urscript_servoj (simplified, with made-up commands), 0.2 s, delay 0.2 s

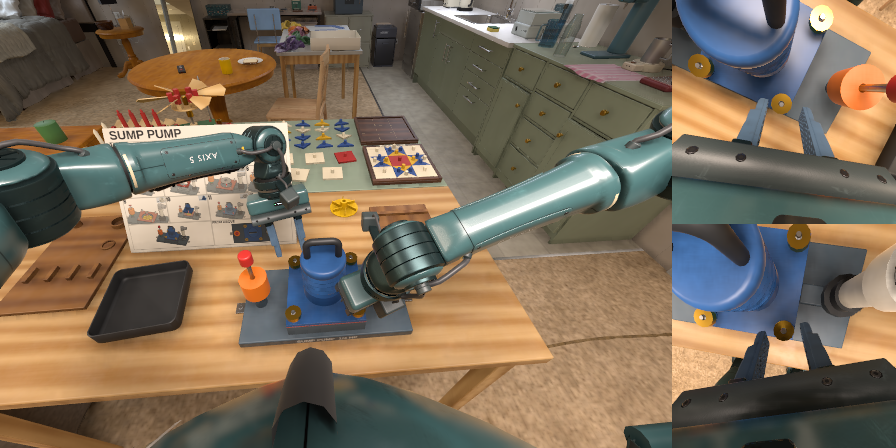R joints 97 33 -114 131 -120 68 -95, 360 -71 117, 31 13 -94, 36 -93 -1, 40. L joints 87 17 -100 68 -70 85 61, 488 59 118, -30 -12 -95, -22 97 -6, 40. Torso joints 435. Base. Camera 111 -6 546, 71 -6 -70, -8 -100 0
right: servoj([1.6875, 0.5690, -1.9873, 2.2928, -2.0986, 1.1834, -1.6539])
right: rq_move(163)
left: servoj([1.5193, 0.2996, -1.7398, 1.1932, -1.2289, 1.4842, 1.0649])
left: rq_move(163)
set_torso([0.435])
set_base([0.000, 0.000, 0.0000])

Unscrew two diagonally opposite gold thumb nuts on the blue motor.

right: servoj([1.6663, 0.5522, -2.0016, 2.2747, -2.1332, 1.1772, -1.6495])
left: servoj([1.5122, 0.2852, -1.7594, 1.1798, -1.2061, 1.4720, 1.2252])
set_torso([0.438])
